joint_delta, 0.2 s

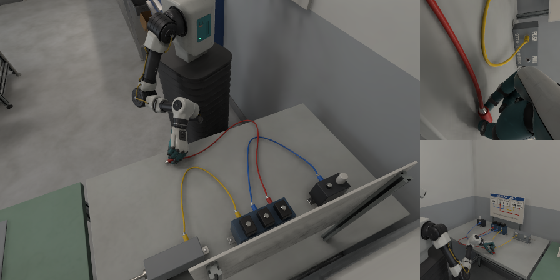R joints -7 30 122 -21 -86 14, 363 -464 874, -15 -62 -77, 95 -30 5, 6, tips 13 31 125, 16 60 126, 6 44 74, -10 40 66, -21 39 60. Torso joints 317. Base. Camera 871 -701 1700, -45 40 -80, 69 72 -3

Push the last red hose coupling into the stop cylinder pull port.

R509514523514470493494t502504499i500497499m500500500r500500500l500500500 B500500500
